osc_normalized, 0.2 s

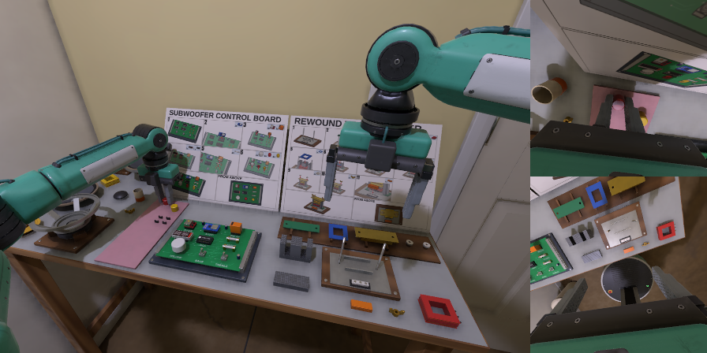R 501 9 246, 0 0 -100, 0 -100 0, 110. L 611 578 23, 0 0 -100, 18 -98 0, 20. Base. Camera 139 37 478, 80 33 -50, 38 -92 0

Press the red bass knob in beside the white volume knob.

[0.000, 0.000, 0.000, 0.000, 0.000, 0.000, -1.00, 0.000, 0.000, 0.000, 0.000, 0.000, 0.000, 1.00, 0.000, 0.000, 0.000]
